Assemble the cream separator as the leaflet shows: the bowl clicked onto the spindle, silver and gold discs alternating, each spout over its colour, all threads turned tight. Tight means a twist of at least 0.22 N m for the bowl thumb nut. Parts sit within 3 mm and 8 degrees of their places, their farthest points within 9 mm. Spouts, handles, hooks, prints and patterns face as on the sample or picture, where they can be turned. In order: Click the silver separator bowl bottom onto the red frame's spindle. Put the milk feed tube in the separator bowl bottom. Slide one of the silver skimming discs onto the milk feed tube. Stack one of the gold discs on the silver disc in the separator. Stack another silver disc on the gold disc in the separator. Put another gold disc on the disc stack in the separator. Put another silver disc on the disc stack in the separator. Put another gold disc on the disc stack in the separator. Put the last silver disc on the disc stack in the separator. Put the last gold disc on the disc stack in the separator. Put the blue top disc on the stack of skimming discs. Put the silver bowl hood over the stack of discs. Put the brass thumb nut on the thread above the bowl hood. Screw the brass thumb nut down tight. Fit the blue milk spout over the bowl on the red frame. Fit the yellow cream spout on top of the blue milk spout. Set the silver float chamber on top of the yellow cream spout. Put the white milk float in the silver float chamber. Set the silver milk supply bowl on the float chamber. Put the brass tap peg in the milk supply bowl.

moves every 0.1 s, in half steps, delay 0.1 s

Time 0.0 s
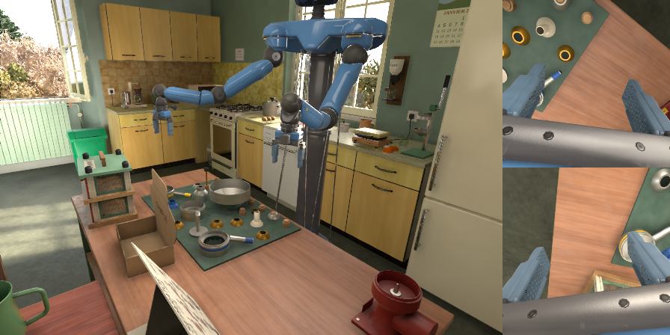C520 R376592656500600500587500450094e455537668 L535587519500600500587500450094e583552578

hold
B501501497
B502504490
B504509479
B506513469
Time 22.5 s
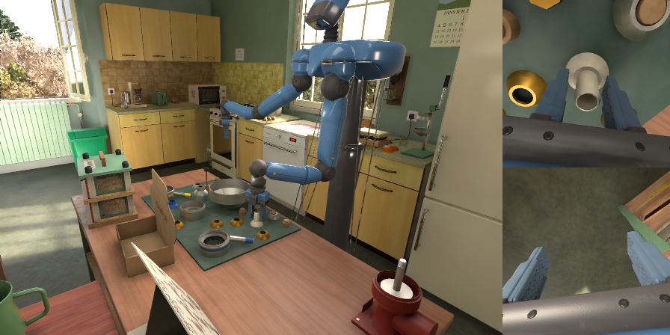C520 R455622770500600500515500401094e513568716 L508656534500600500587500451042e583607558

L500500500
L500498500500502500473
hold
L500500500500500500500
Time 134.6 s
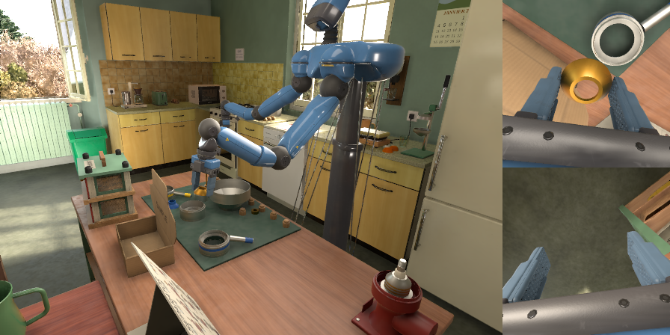C520 R455624771500600500514500401094e513569717 L458607493485599493586509450058e530586531

L582498430491488507500
L582500430493488505500
L583500432494488503500
L585498434494486503500
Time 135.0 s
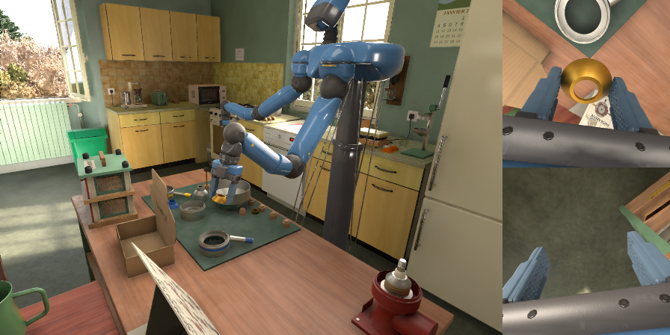C520 R455624771500600500514500401094e513569717 L476607478480597485589512457058e543593528

L585498434494486501500
L587498434494486499500
L587498434496484499500
L589498437496484499500
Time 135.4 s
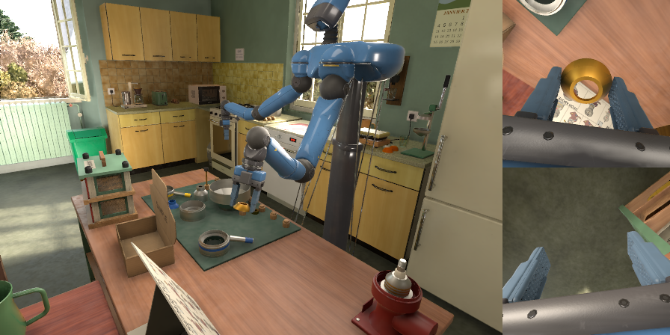C520 R455624771500600500514500401094e513569717 L496607463480596478593512466058e552596524

L589498437496486498500
L590498439499486496500
L590498439499486496500
L590498439499486496500
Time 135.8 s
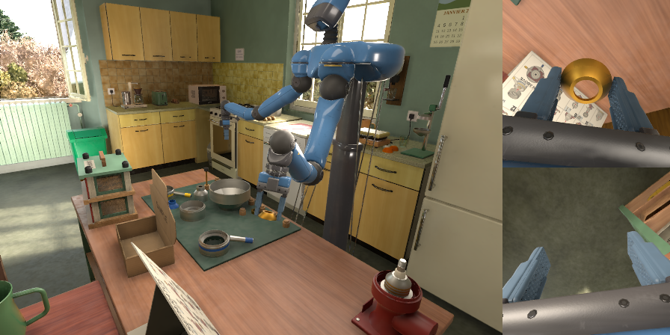C520 R455624771500600500514500401094e513569717 L518607447484595474597510478058e561596518

L590498441501486496500
L592500443503486494500
L594500443503488494500
L594498443503488494500
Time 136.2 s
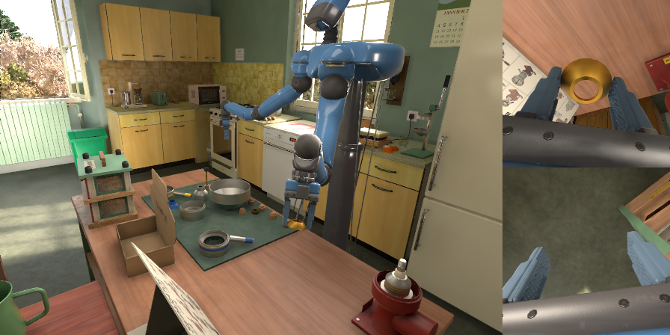C520 R455624771500600500514500401094e513569717 L536607435490596474599507487058e566594513

L594498445505488495500
L593498447509490495500
L593498449511490495500
L593498449511490495500
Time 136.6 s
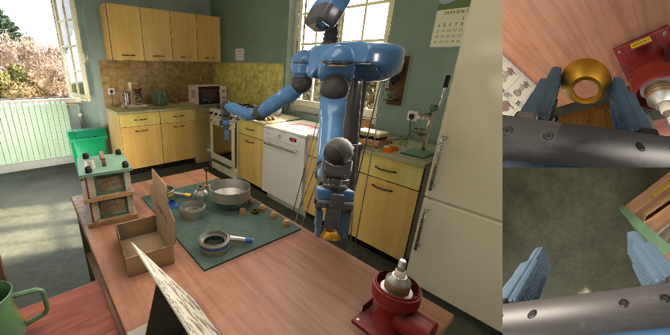C520 R455624771500600500514500401094e513569717 L557607423495597478600504496058e573590504

L593500451515492496500
L595500454519492496500
L594500456521492497500
L588502457520494499500
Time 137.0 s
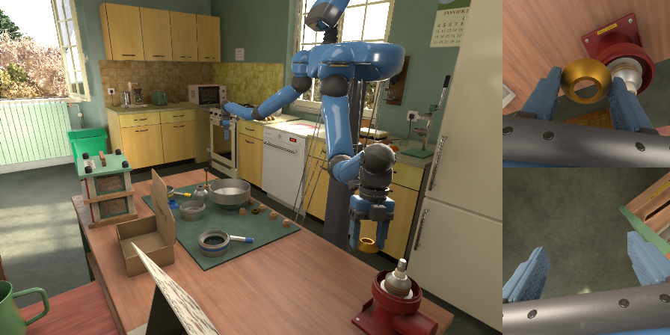C520 R455624771500600500514500401094e513569717 L581607411499600492600501504058e584575488

L573504465512496500500
L552504474504496499500
L526502487
L506498497
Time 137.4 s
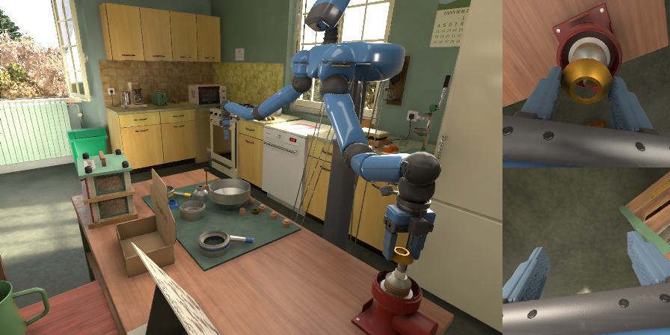C520 R455624771500600500514500401094e513569717 L595608404500600501600500507058e589566482

hold
hold
hold
hold
